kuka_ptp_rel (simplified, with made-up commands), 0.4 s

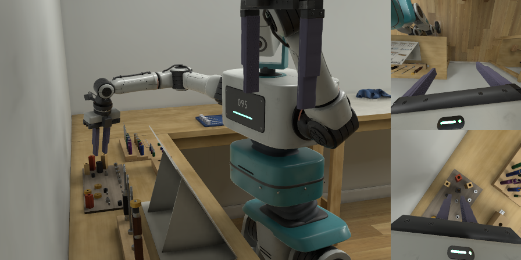R joints 111 86 -114 90 77 -85 -102, 407 -617 105, 7 -25 -97, -96 -28 0, 28. L joints 150 5 112 45 29 116 128, 383 485 508, 0 0 -100, 0 100 0, 128. Torso joints 385. Base. Camera 770 1033 635, -41 -87 -27, -90 43 -2

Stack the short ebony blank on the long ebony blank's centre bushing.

R: PTP_REL {A1 -2.99, A2 -0.69, A3 -0.99, A4 -4.58, A5 0.23, A6 4.13, A7 0.21}
L: PTP_REL {A1 0.04, A2 -0.04, A3 -0.02, A4 0.08, A5 -0.01, A6 -0.02, A7 -0.04}
